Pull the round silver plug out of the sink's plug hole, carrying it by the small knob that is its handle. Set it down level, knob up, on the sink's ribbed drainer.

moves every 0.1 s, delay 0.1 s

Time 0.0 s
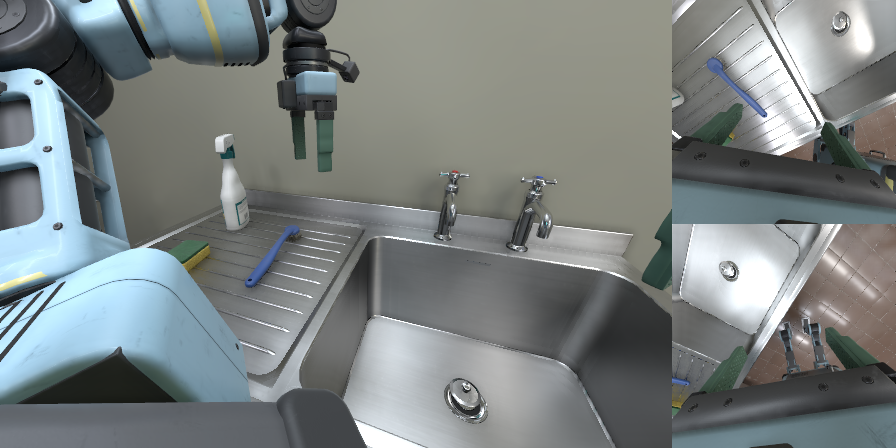C524 R556524271501600501545500411110e568499200 L486521360499600500544500410110e423488321

hold
L506504498e501503504
L514510496500500499497e503507511
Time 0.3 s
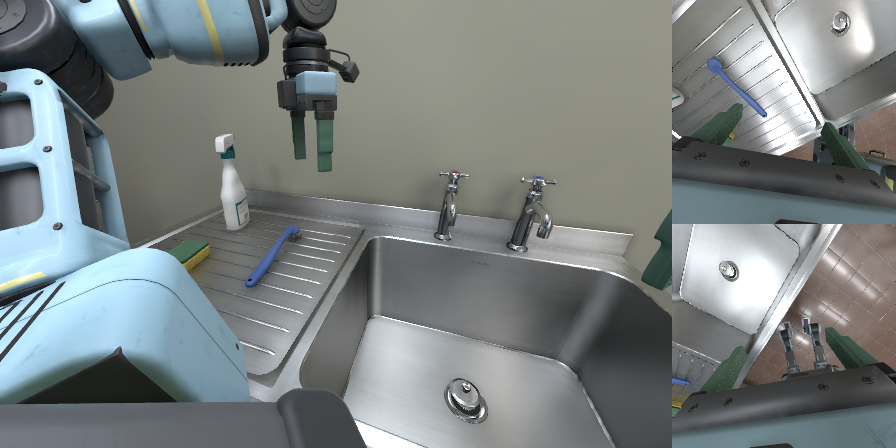C524 R556524271501600501545500411110e568499200 L486521360499600500545500410110e423488321

L524517493e507506513
L531523491501500499493e511508516
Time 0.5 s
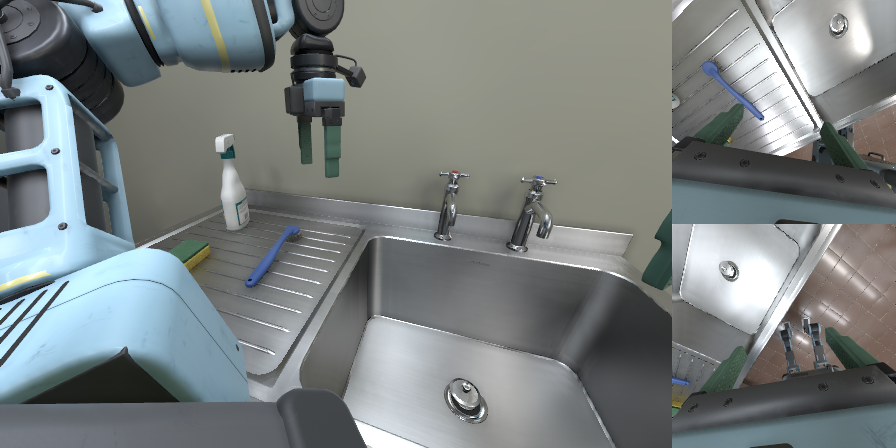C524 R556524271501600501545500411110e568499200 L490524359500600500545500410107e424490324

L537527489501500498500e516508517
L540529488501500497494e520504514
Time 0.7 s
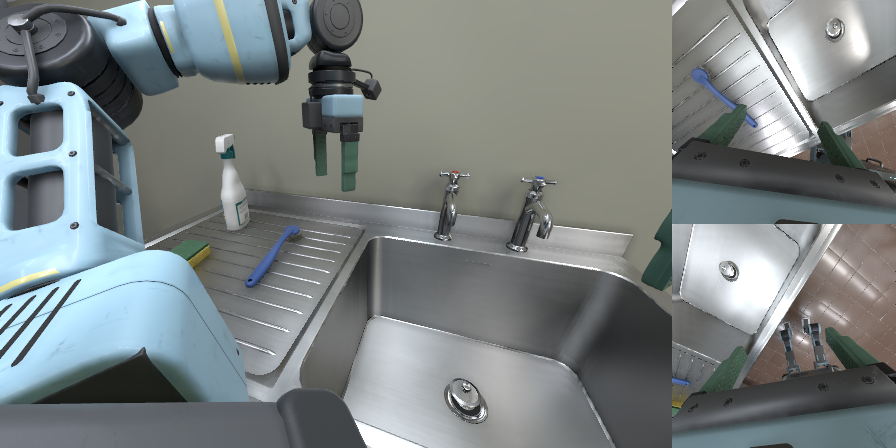C524 R556524271501600501545500411110e568499200 L497530357500600501544501410100e426491327

L542530487e524501512
L542530487501500498494e527505515
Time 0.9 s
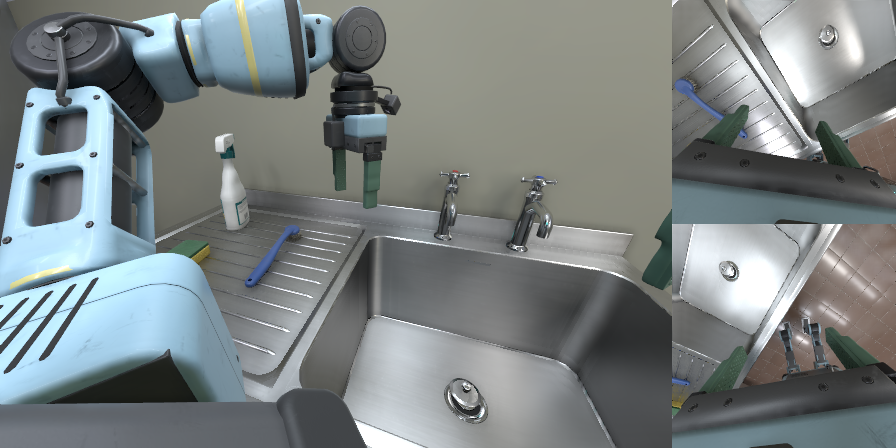C524 R556524271501600500545500411110e568499200 L506536355502600502545501410094e431492330

L543530487501500497500e529506515
L543530487500500497493
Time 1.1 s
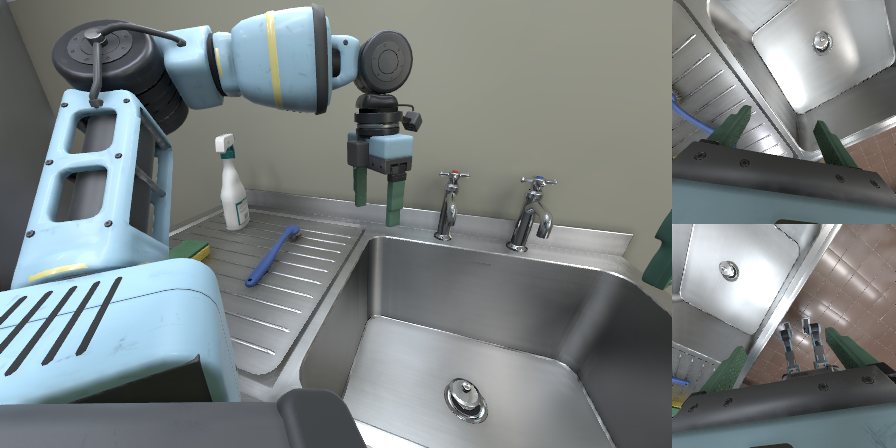C524 R556524271501600501545500411110e568499200 L516543352503600503545501410088e437492334

L542530487500500497500e533502509
L542530487501500497494e534505509
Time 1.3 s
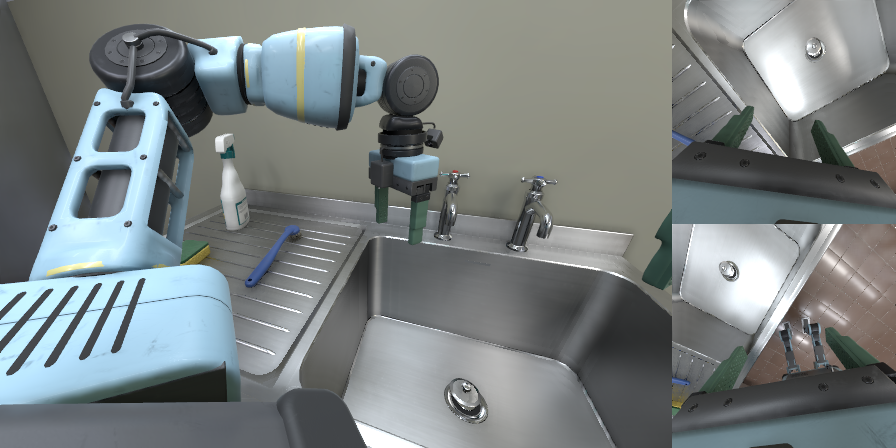C524 R556524271501600500545500411110e568499200 L525549350505600503545500411081e444493336

L542533489501500496500e535510510
L540535490501500497494e535514511
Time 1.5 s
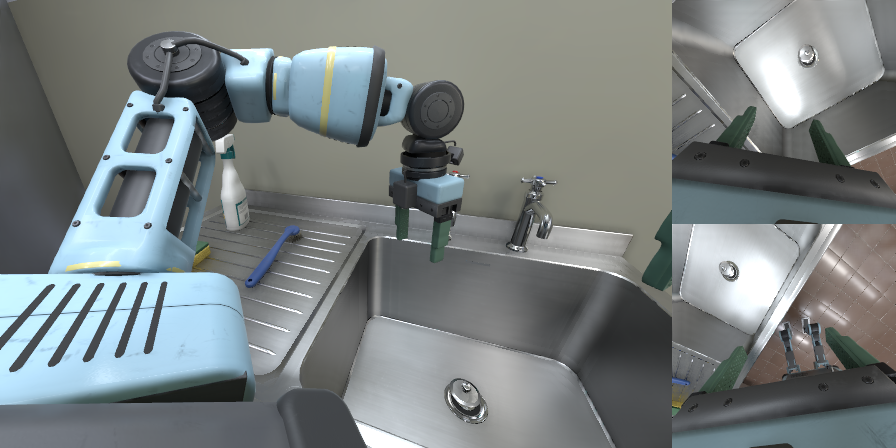C524 R556524271501600501545500411110e568499200 L534556347507600504545500411075e452494338

L538536491501500497500e535515510
L536538492501500497493e534518510
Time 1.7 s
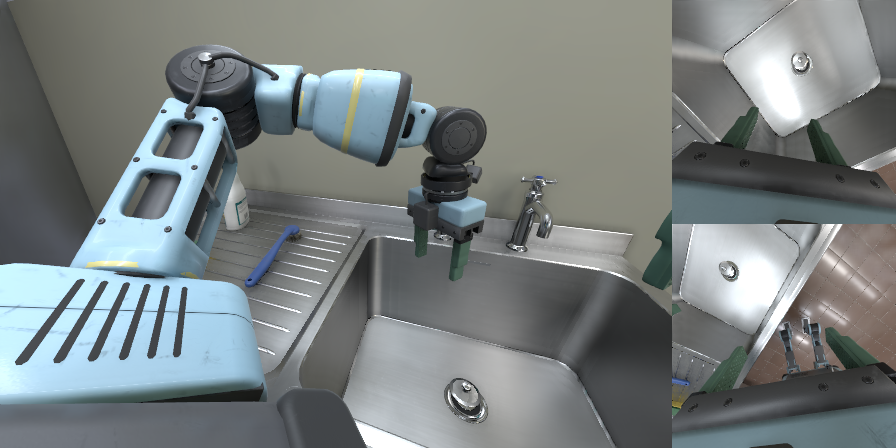C524 R556524271501600500545500411110e568499200 L543564345509600505545500411069e460497340

L534541494501500497500e533524511
L531544496501500497494e531524509
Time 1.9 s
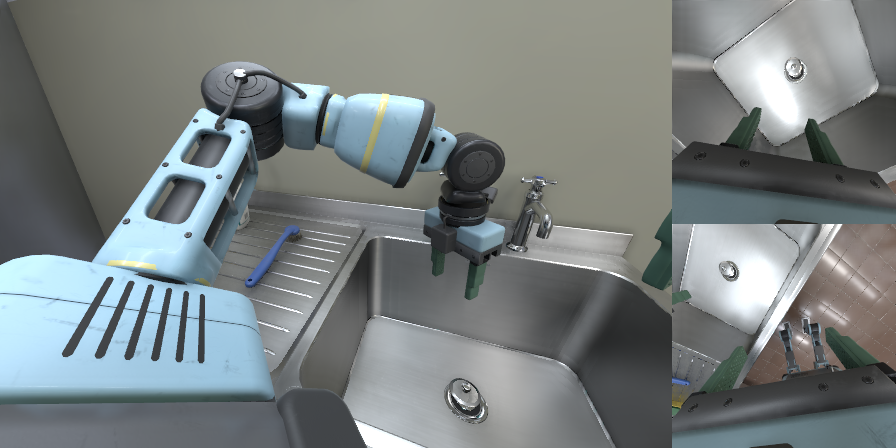C524 R556524271501600501545500411110e568499200 L550573344511599506545500411062e468500343

L527546498501501497500e529527509
L524547500501501497497e527527507
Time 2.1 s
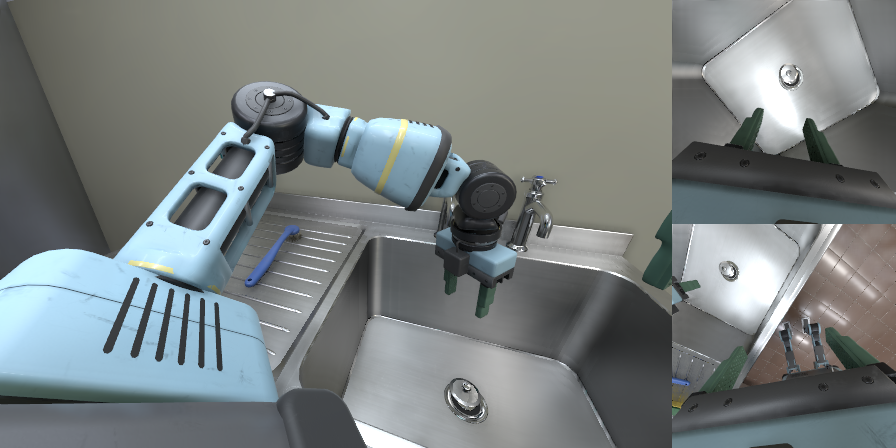C524 R556524271501600500545500411110e568499200 L557583343512599506545500411056e475506345

L521549502501500498500e524530507
L518550503501500498500e522532507
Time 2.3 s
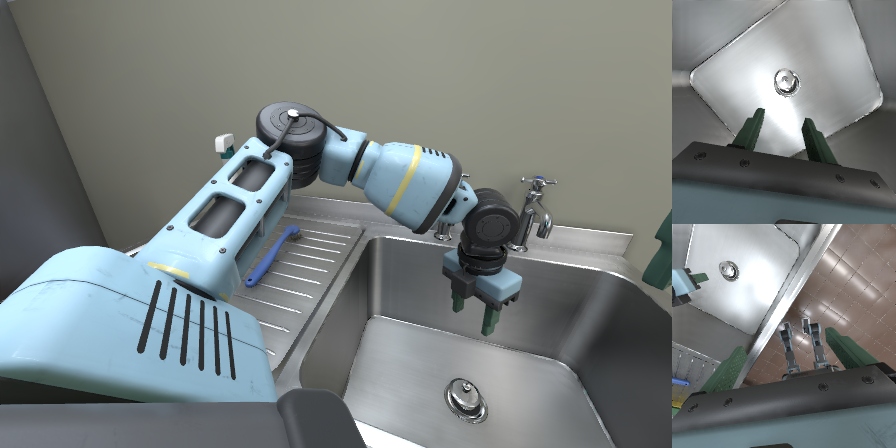C524 R556524271501600501545500411110e568498200 L562593343514599507544500410053e480512347

L515552505e518535507
L512552506e517535505
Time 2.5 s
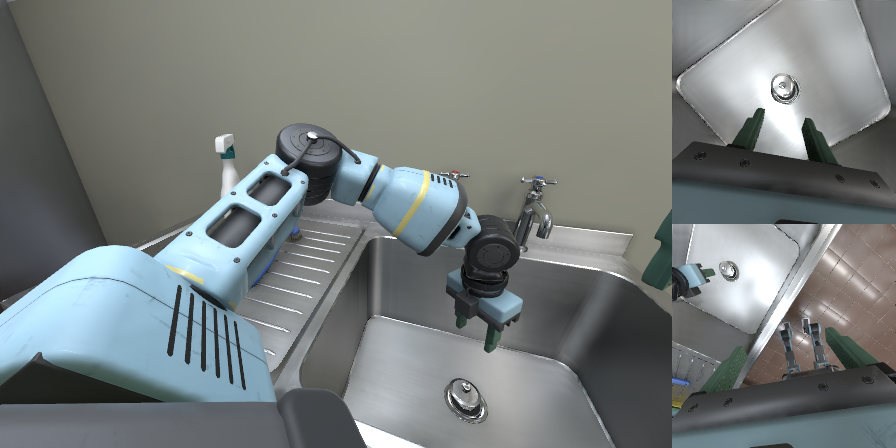C524 R556524271501600501545500411110e568499200 L565604344515599507544500410053e485519348

L510552507e517533502
L510551507e515537502
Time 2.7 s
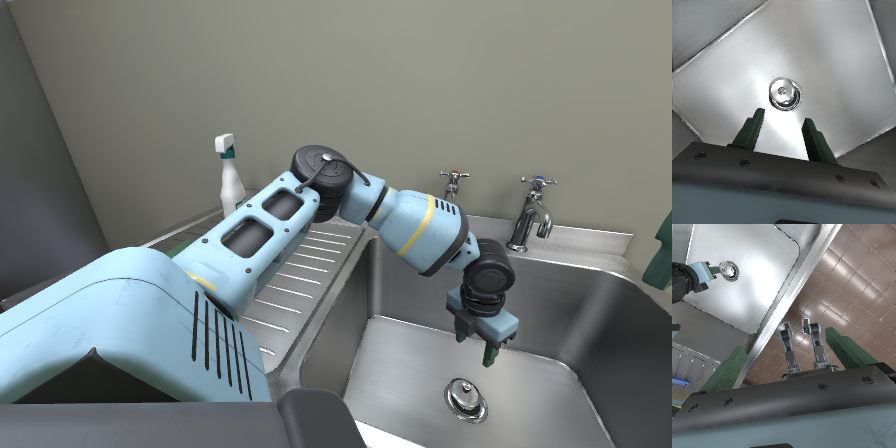C524 R556524271501600501545500411110e568499200 L568616345515599507544500410053e489527350

L508549507
L507544507
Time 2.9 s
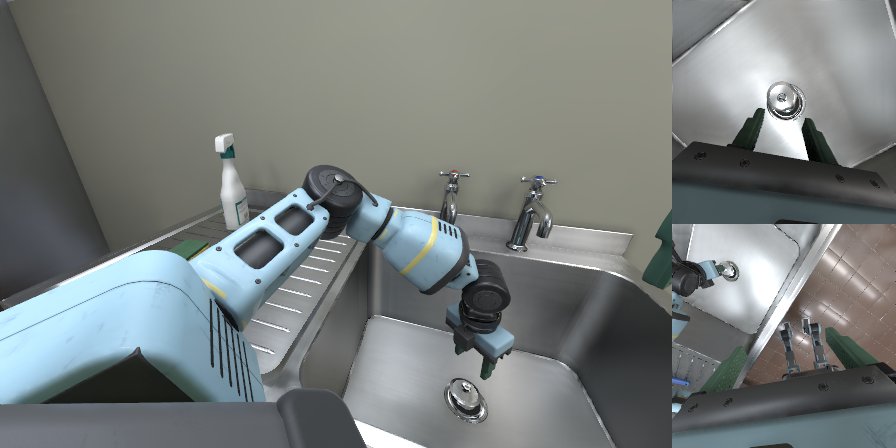C524 R555524271501600501545500411110e568499200 L570627347515599507544500410053e493535350

L506536505500500499500
L505527503
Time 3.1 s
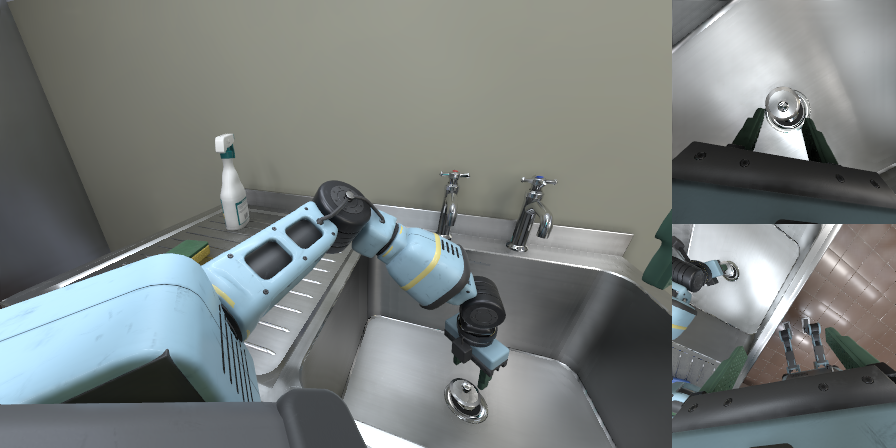C524 R555524271501600501545500411110e568499200 L571636348515599507544500410053e496541349

L503516502
L501506501
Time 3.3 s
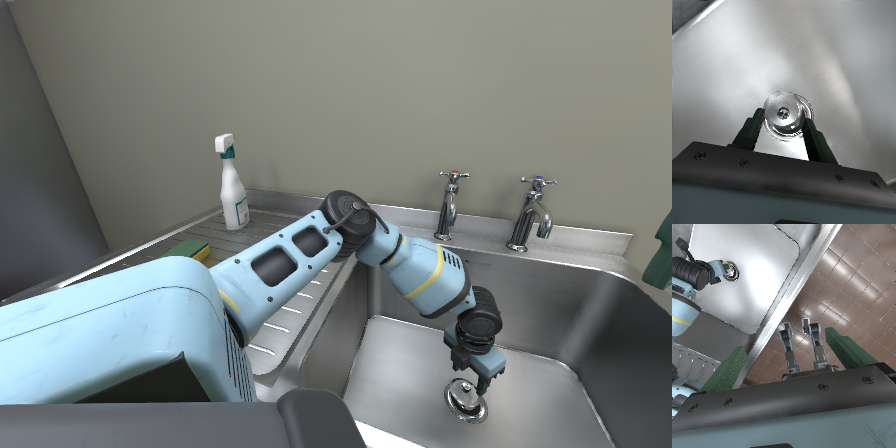C524 R556524271501600501545500411110e568499200 L572641349515599507544500410053e499545348

hold
hold
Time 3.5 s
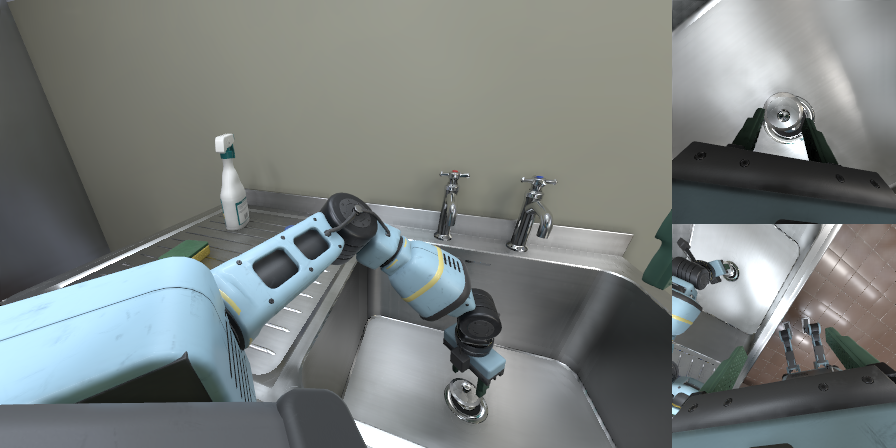C524 R556524271501600501545500411110e568499200 L572642349515599507544500410053e499546348

L501499501
L501498501
L501498500
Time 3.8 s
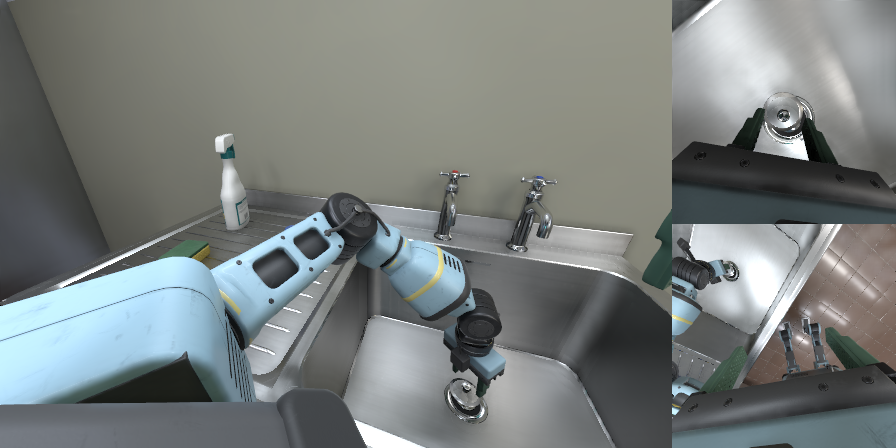C524 R556524271501600501545500411110e568499200 L572642349516599508544500410053e499546348

hold
hold
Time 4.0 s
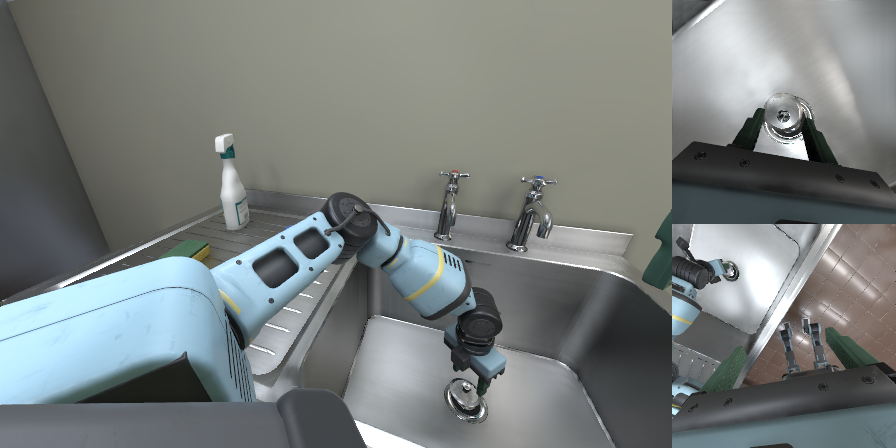C524 R556524271501600501545500411110e568499200 L572641349516599507544500410053e499545348

hold
L500509500501499500500
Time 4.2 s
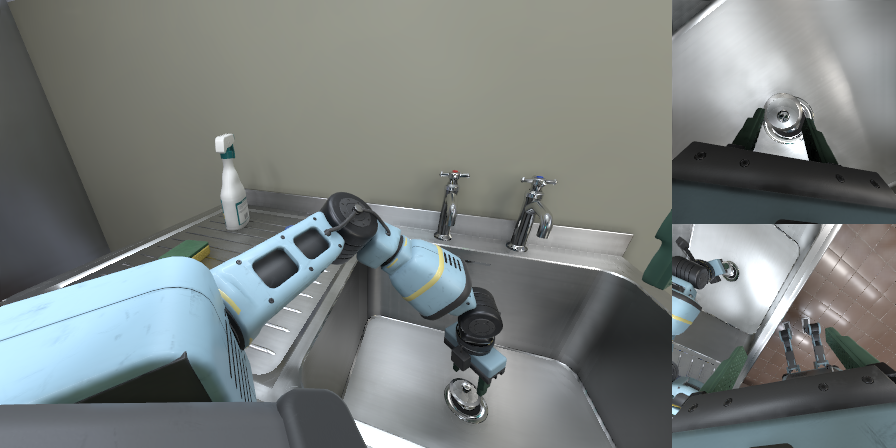C524 R556524271501600501545500411110e568499200 L572641349516599507544500410053e499545348

L500518500501499500493
L500519500
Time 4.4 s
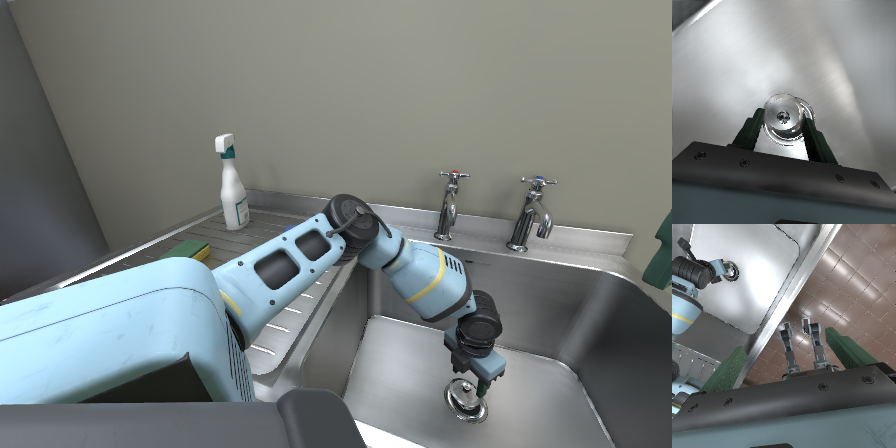C524 R556524271501600501545500411110e568499200 L572644349515598508545501411053e500546348

L500514500
L499507500
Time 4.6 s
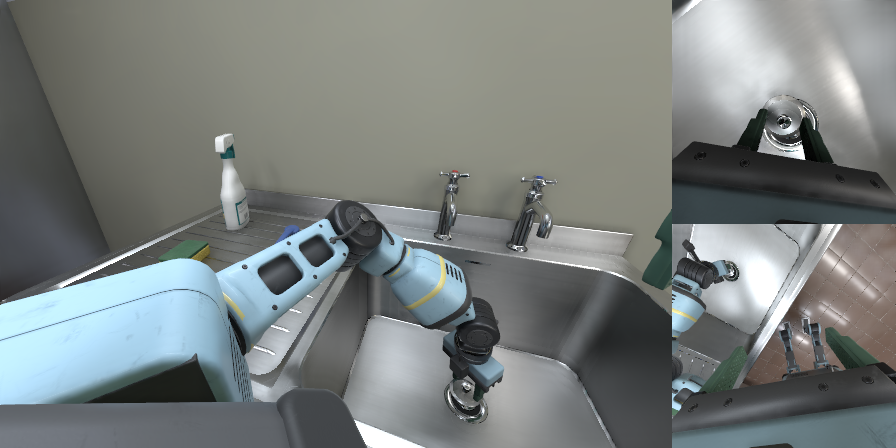C524 R556524271501600500545500411110e568499200 L572648349515598508545501411046e501549347

hold
hold
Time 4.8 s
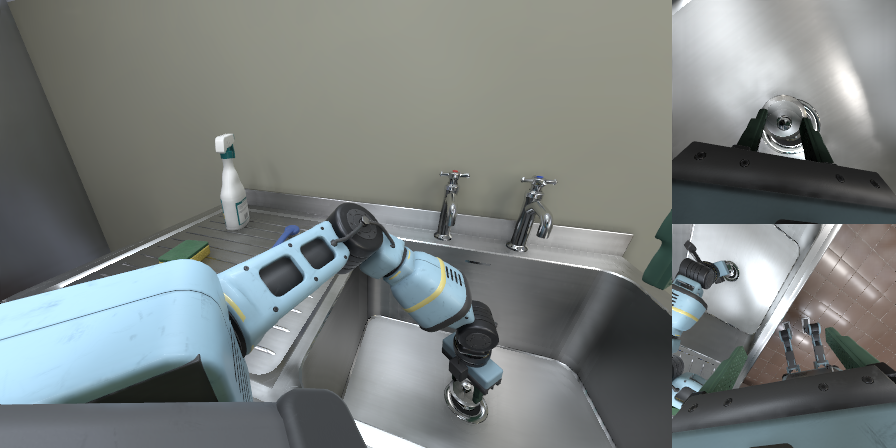C524 R556524271501600501545500411110e568499200 L572649349515598509545501411046e501550347

L500500500500500500460
L500500500500500500460
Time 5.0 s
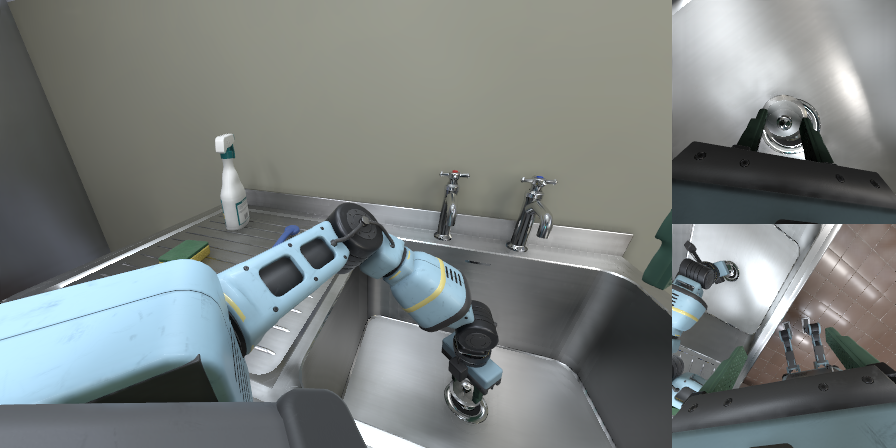C524 R556524271501600501545500411110e568499200 L572649349515598508545501411039e501550347

L500500500500500500468
hold
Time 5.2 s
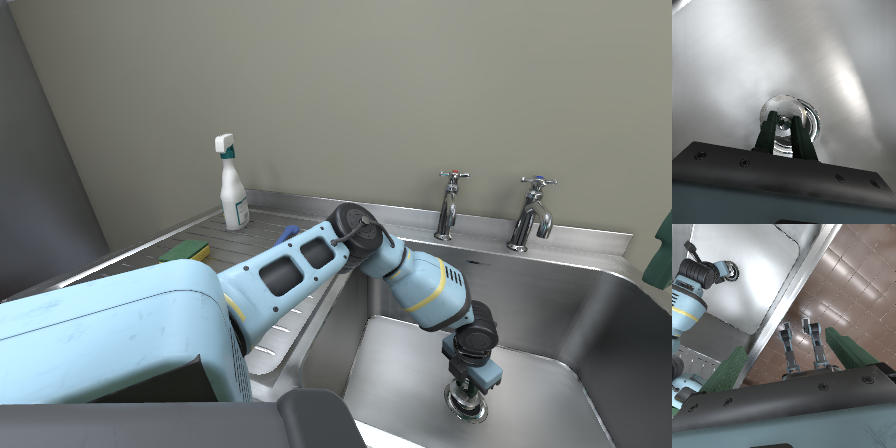C524 R556524271501600501545500411110e568499200 L572649349515598508545501411020e501550347

L500499500
L500492500
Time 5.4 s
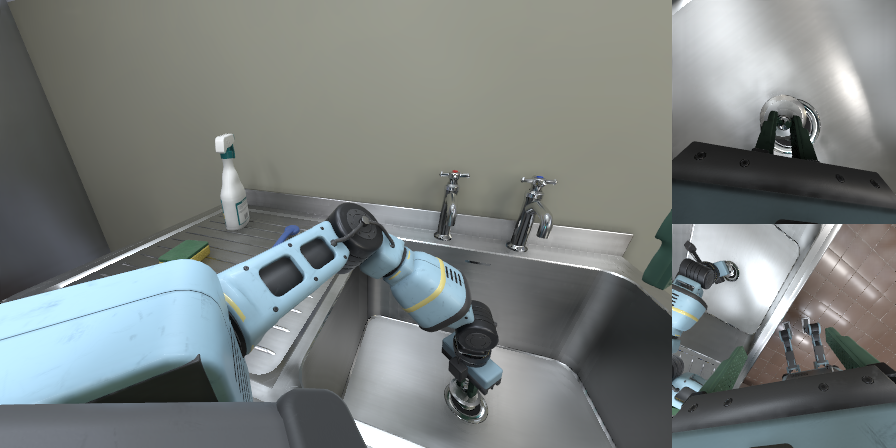C524 R556524271501600501545500411110e568499200 L572649349515598508545501411019e501550347

L500483500
L500475500
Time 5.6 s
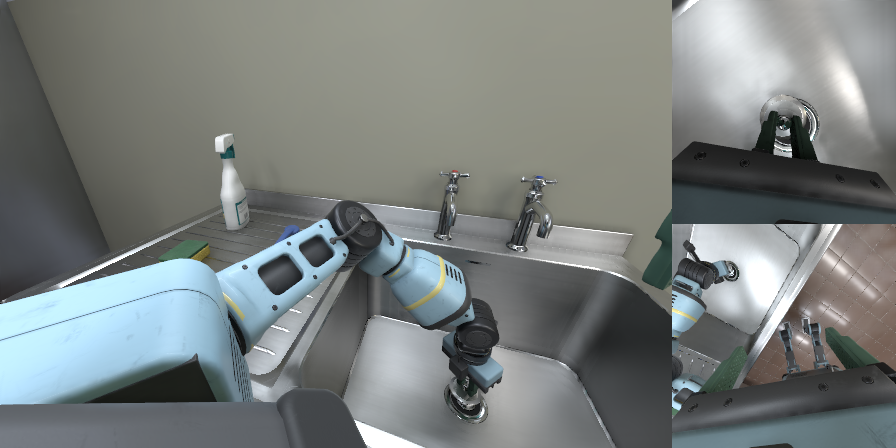C524 R556524271501600500545500411110e568499200 L572646349515598509545501411019e501549347

L500472500
L500481500
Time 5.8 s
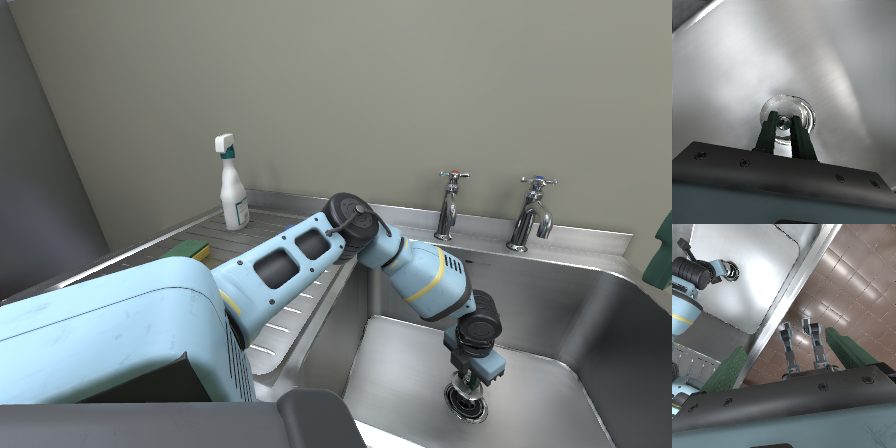C524 R556524271501600501545500411110e568499200 L572641349516598509545501411019e500546348

L500494500
hold
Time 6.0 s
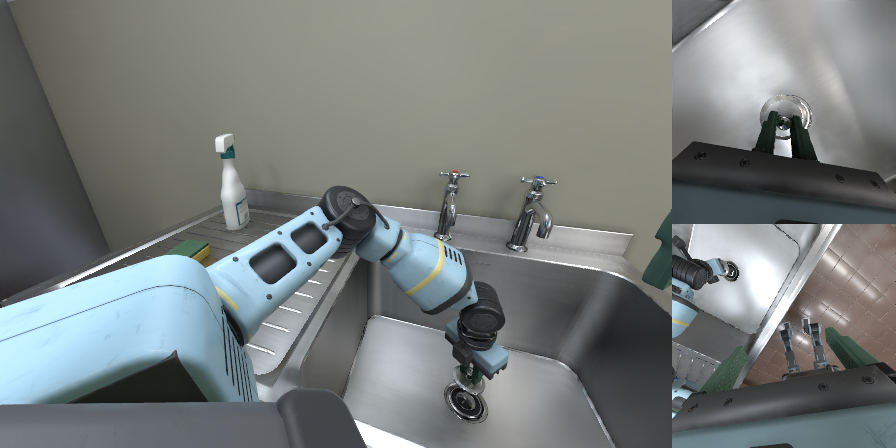C524 R556524271501600501545500411110e568499200 L572637349515598509545501411019e499543348

hold
L498489501
L496477502
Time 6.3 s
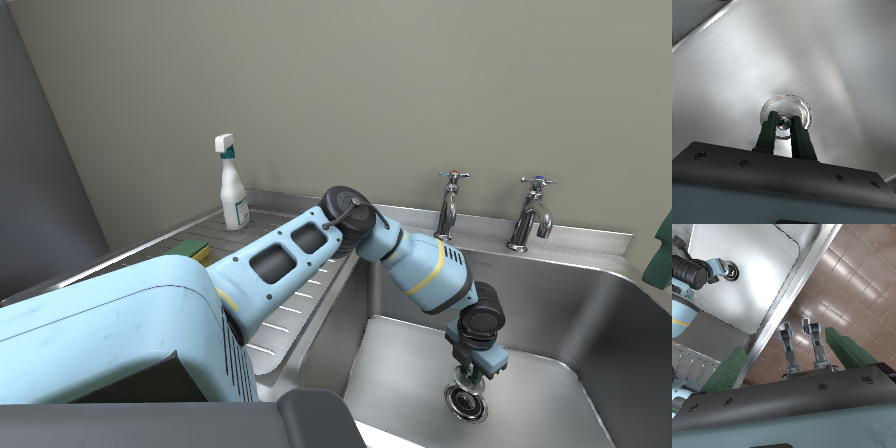C524 R556524271501600500545500411110e568499200 L572638349515598508545501411019e498543348

L493466503
L491459503
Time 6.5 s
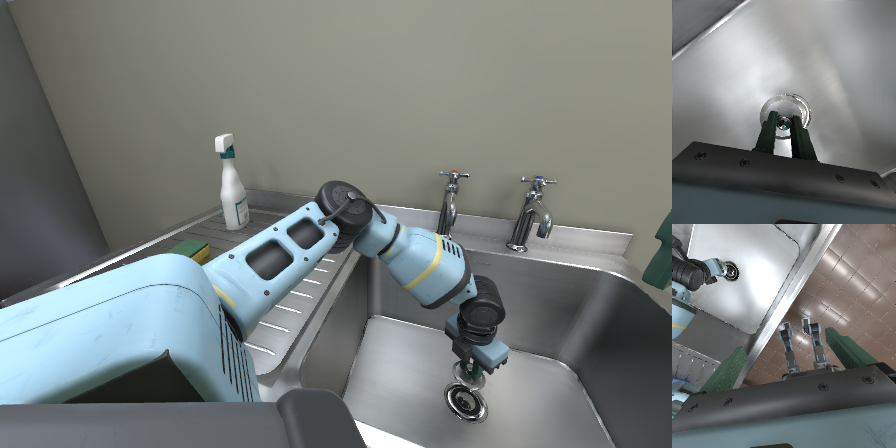C524 R556524271501600500545500411110e568499200 L571633350516598509545501411019e496540349

L491452504
L490449504
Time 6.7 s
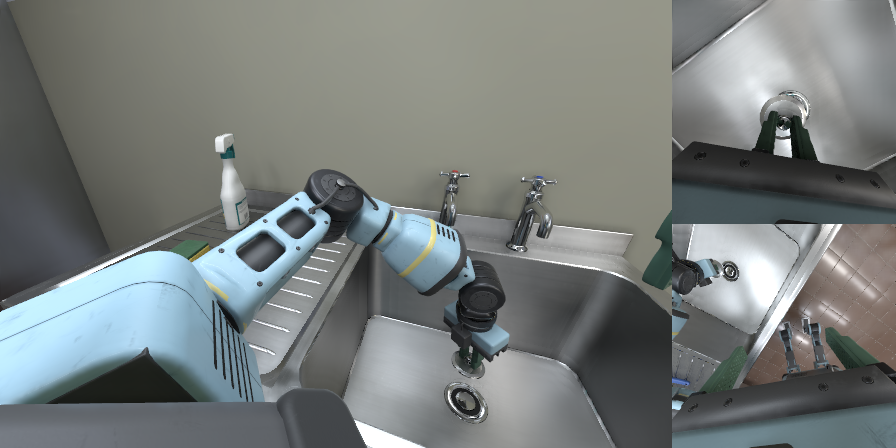C524 R556524271501600500545500411110e568499200 L570624350516598509545500411019e492535350

L490449504e478480504
L490449504e477484504
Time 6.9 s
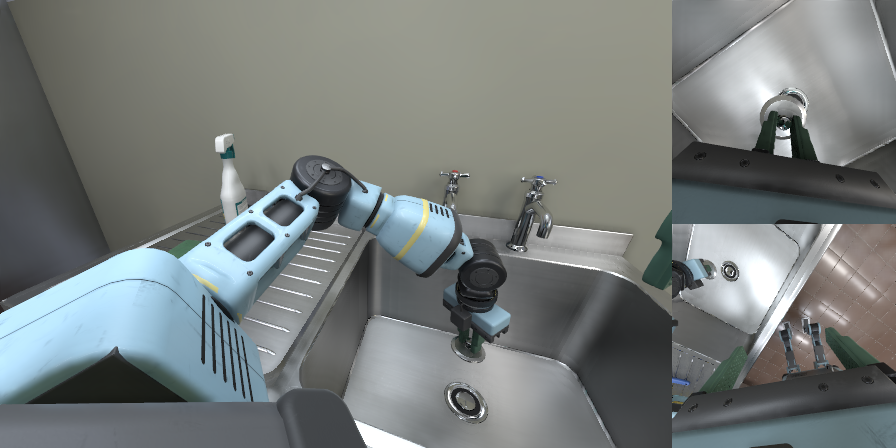C524 R556524271501600501545500411110e568499200 L567613351516598508545500411019e487530351

L487450506e478482502
L485450508e478482501
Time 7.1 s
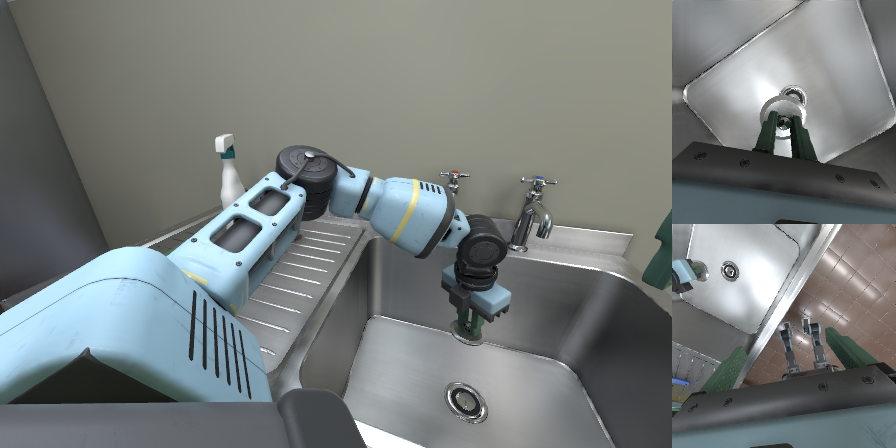C524 R556524271501600501545500411110e568499200 L565601352516598508545500411019e483526352

L482452510e476486502
L478455514
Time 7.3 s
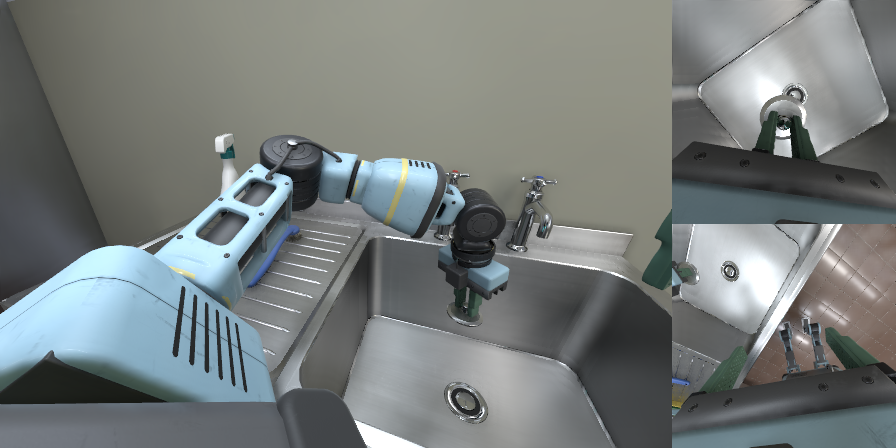C524 R556524271501600501545500411110e568499200 L562590353516598508545500411019e477522352

L473460518
L469465521500501500500
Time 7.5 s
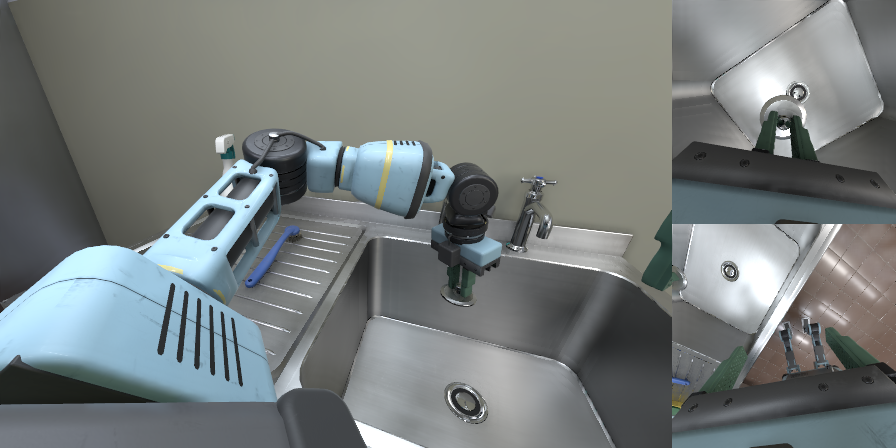C524 R556525271501600501545500411110e568499200 L557580356516598508545500411019e472520353

L465471525
L463477527
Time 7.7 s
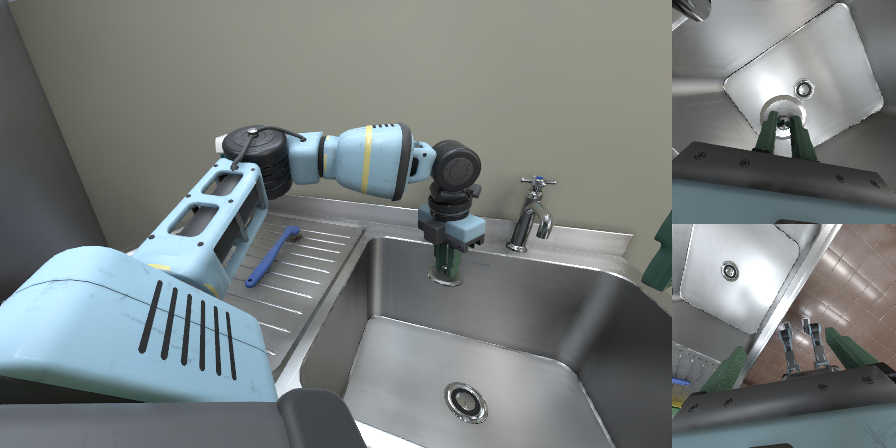C524 R556525271501600501545500411110e568499200 L550572361516598508545500410019e464519353

L461484529
L459489531
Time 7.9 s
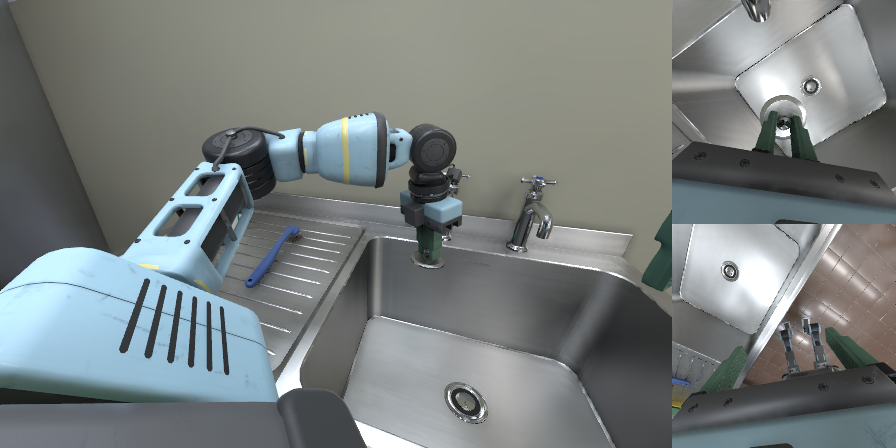C524 R556525271501600501545500411110e568499200 L542567366516598508544500410019e457520354

L458495532
L458499533
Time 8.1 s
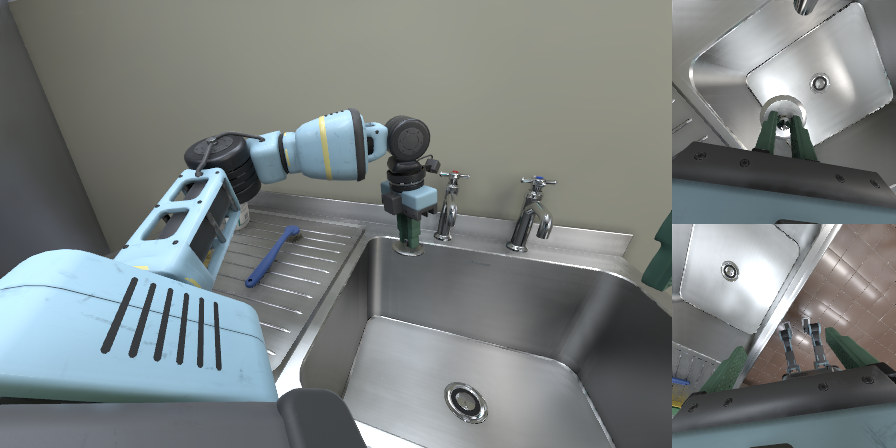C524 R556525271501600501545500411110e568499200 L533564373516598508544500410019e449523355

L459500533
L459501532
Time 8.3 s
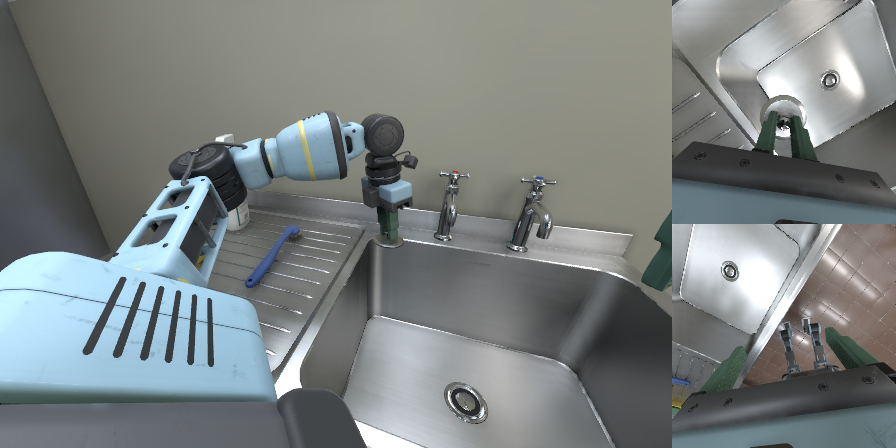C524 R556525271501600501545500411110e568499200 L523564380516598507544499410019e442528355

L458502532
L458502533
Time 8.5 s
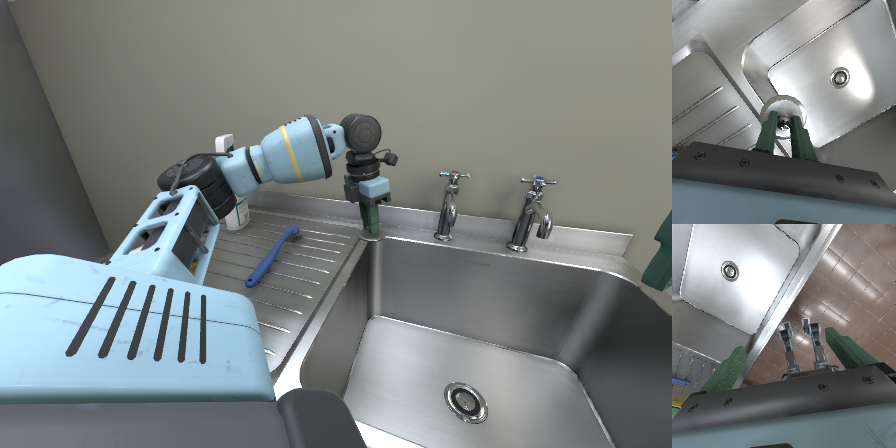C524 R556525271501600501545500411110e568499200 L514564386516598507544499410019e436533355

L459504533
L461509531
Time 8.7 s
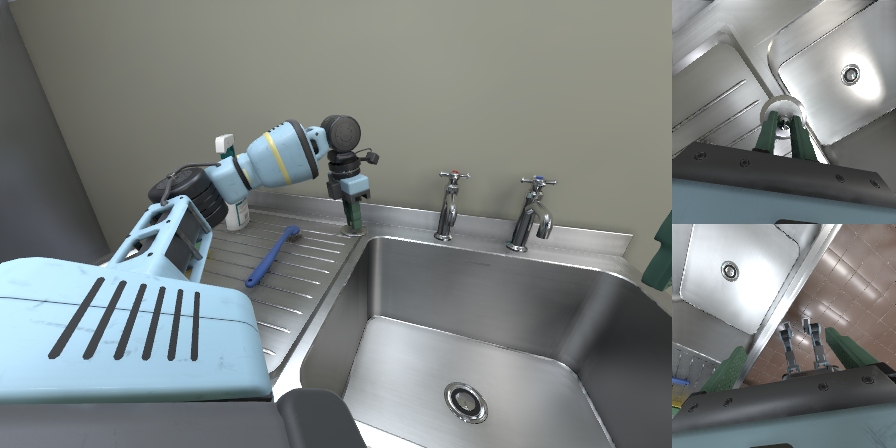C524 R556525271501600501545500411110e568499200 L504565393516598507544499410019e432537355

L468518525
L478525518
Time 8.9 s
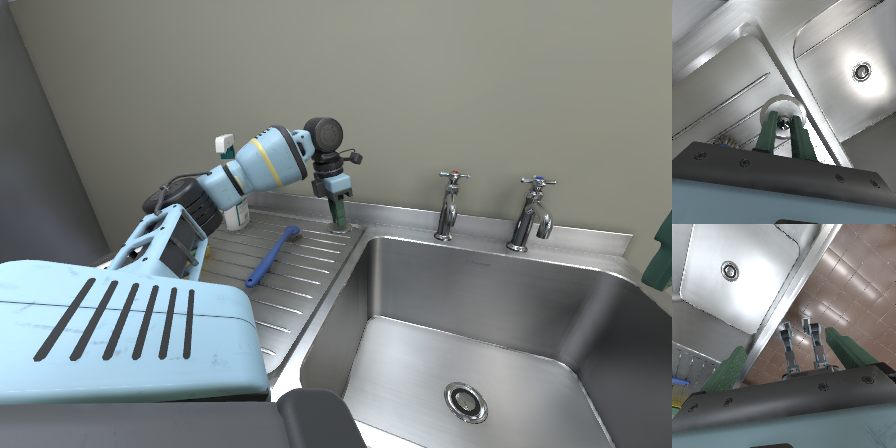C524 R556525271501600501545500411110e568499200 L495567400516598507544499410019e429542354

L488526510
L494523505
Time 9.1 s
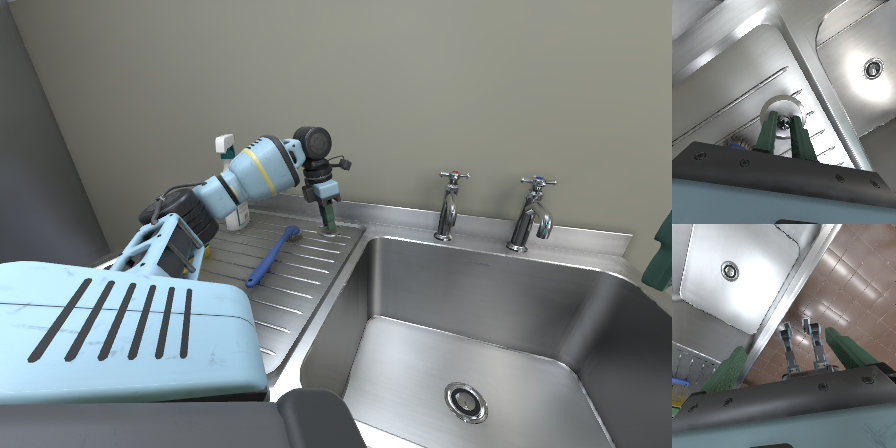C524 R556525271501600501545500411110e568499200 L490572403516598507544499410019e427547354

L498517502
L499512500
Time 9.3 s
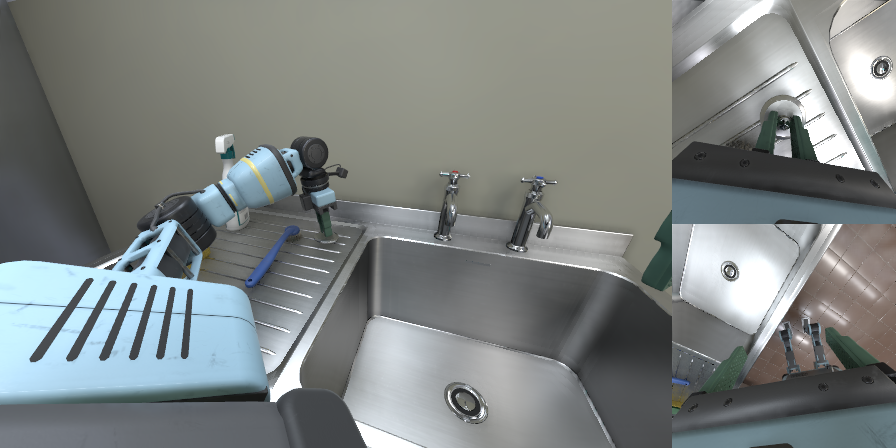C524 R556525271501600501545500411110e568499200 L489578405516598507544499410019e425550353

L500506500
hold
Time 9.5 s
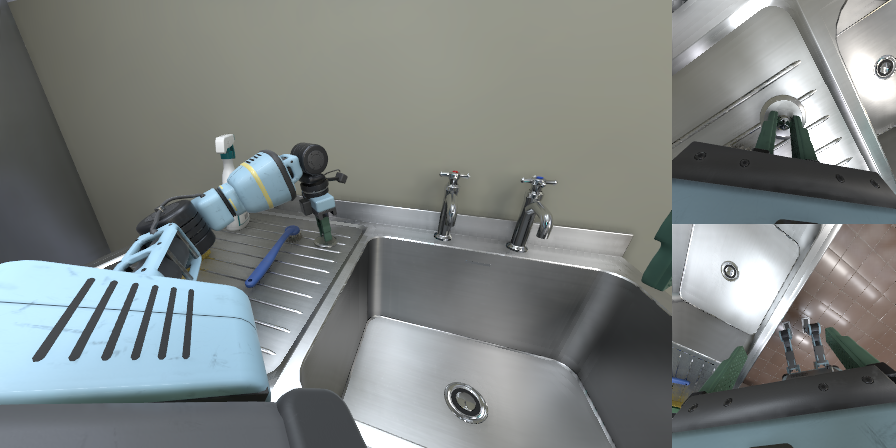C524 R556525271501600501545500411110e568499200 L488580405516598507544500410019e425551353

hold
hold
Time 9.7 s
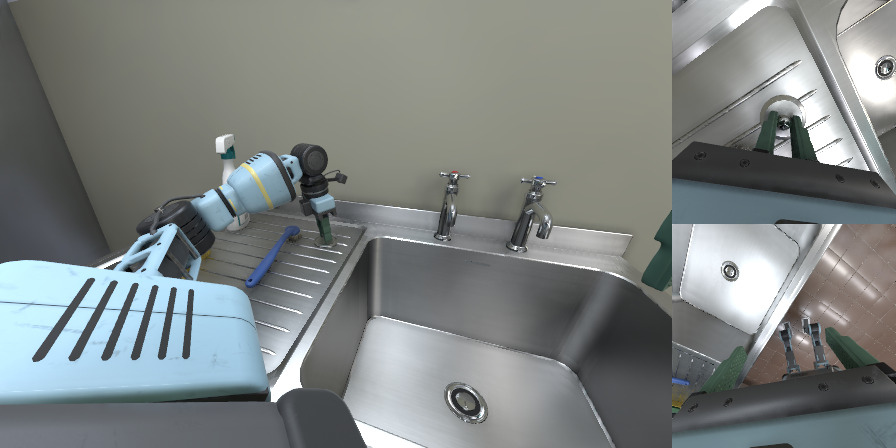C524 R556525271501600501545500411110e568499200 L488580405516598508544500410019e425551353

L500503500500500500523
L500501500500500501531
L500493500
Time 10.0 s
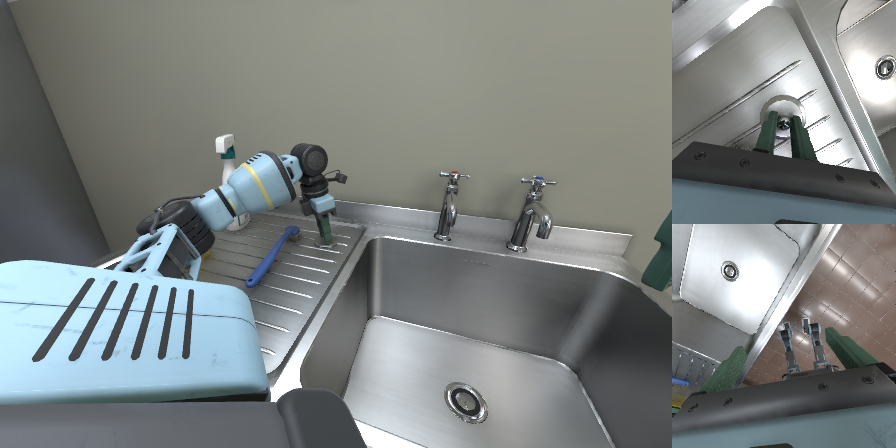C524 R556525271501600501545500411110e568499200 L488580405516598508544500410020e425551353

L501480500500500500523
L500468499
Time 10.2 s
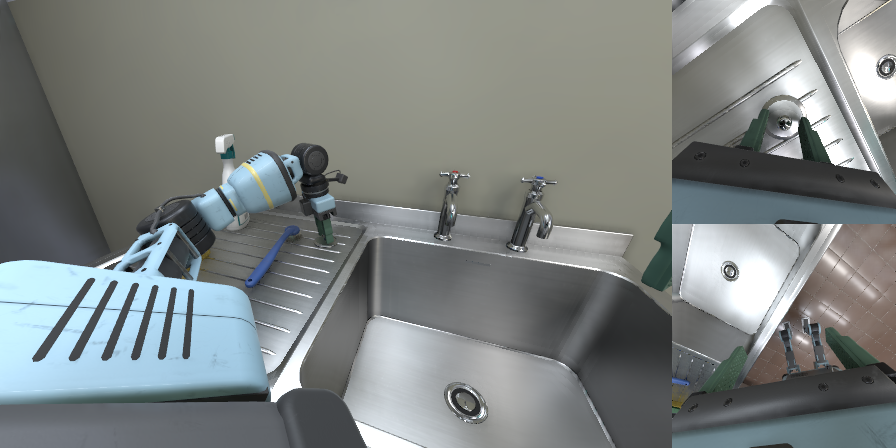C524 R556525271501600500545500411110e568499200 L488579405515599507544500410049e425550353

L500461500500500500508
L500459500
